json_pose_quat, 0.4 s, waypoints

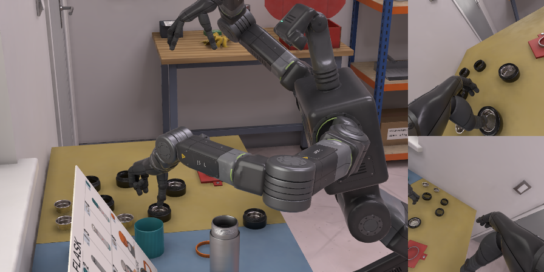R 446 -139 347, 0 0 -100, 100 0 0, 96, tips 15 -12 123, 21 106 124, 4 106 125, -13 107 122, -28 104 102. L 552 195 49, 7 -8 -99, -64 76 -11, 55, tips 16 -12 125, 24 -82 125, 6 -82 125, -10 -40 66, -21 -39 60. Base. Camera 424 1617 794, 0 -93 -38, -100 1 0
{"right": {"position": [0.446, -0.139, 0.347], "rotation": [0.001, 0.707, 0.707, 0.000], "gripper": 0.096, "thumb": [0.015, -0.012, 0.123], "index": [0.021, 0.106, 0.124], "middle": [0.004, 0.106, 0.125], "ring": [-0.013, 0.107, 0.122], "little": [-0.028, 0.104, 0.102]}, "left": {"position": [0.552, 0.195, 0.049], "rotation": [0.019, -0.344, 0.937, -0.051], "gripper": 0.055, "thumb": [0.016, -0.012, 0.125], "index": [0.024, -0.082, 0.125], "middle": [0.006, -0.082, 0.125], "ring": [-0.010, -0.040, 0.066], "little": [-0.021, -0.039, 0.060]}, "base": [0.000, 0.000, 0.000]}

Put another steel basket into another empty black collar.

{"right": {"position": [0.448, -0.139, 0.346], "rotation": [0.000, 0.707, 0.707, -0.001]}, "left": {"position": [0.598, 0.239, 0.047], "rotation": [0.007, -0.415, 0.910, -0.010], "gripper": 0.056, "thumb": [0.016, -0.011, 0.125], "index": [0.024, -0.081, 0.125], "ring": [-0.010, -0.041, 0.066], "little": [-0.021, -0.039, 0.059]}}
